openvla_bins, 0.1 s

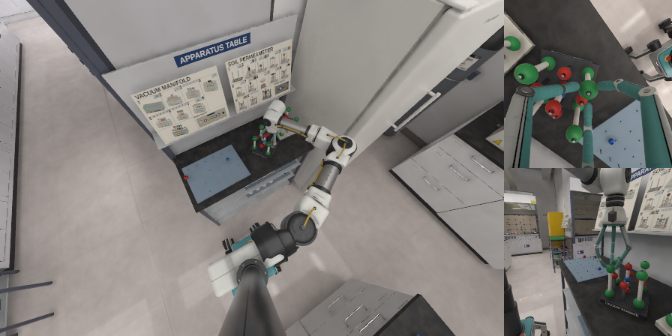R 118 -169 1126, -2 45 89, -65 67 -35, 36, tips 0 -23 199, 21 13 199, -22 13 199. Base. Camera 1107, 0 -44 -90

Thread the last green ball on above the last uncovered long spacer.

131 124 116 128 129 128 84 128 123 128 132 130 128 124 130 128 128 128 128
